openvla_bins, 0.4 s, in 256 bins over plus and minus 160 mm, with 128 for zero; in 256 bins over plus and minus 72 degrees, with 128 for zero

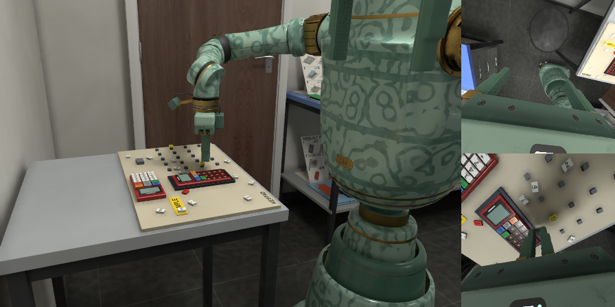R -65 6 952, -3 94 33, 1 -33 95, 11. L 151 -105 380, -2 94 33, -38 -31 87, 110. Base. Camera 372, 2 -95 -33

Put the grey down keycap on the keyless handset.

124 141 101 127 202 153 20 128 128 128 128 128 128 255 128 128 128
